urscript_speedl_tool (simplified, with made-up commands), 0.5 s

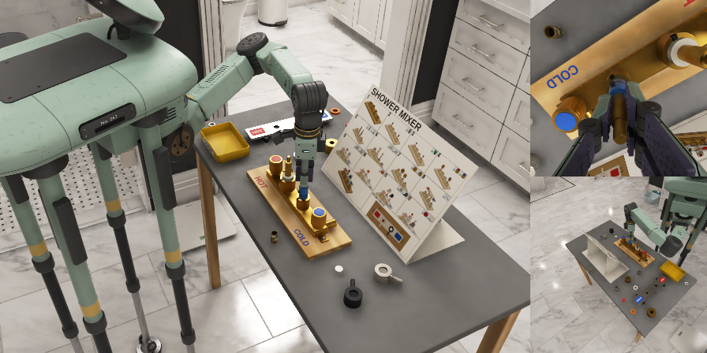R 101 883 1050, 0 100 0, 10 0 99, 12. Base. Camera 1022, 0 64 77, 100 0 0

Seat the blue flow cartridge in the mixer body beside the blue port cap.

speedl(in_tool([0.000, -0.001, 0.025, 0.00, 0.00, 0.00]), a=5)
rq_move(255)
set_base([0.000, 0.000, 0.000])
